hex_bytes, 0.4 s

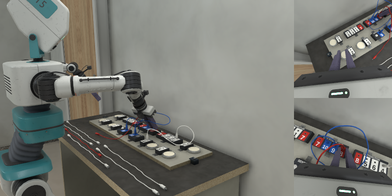R 25 493 1514, 37 81 44, 76 0 -65, 19. L -330 375 1785, 56 82 11, 19 0 -98, 19. Base. Camera 554, -1 21 98, 100 3 0

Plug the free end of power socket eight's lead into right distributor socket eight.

7FD7B94EB83E6E39B4DAE800800800800800800DA5800800800
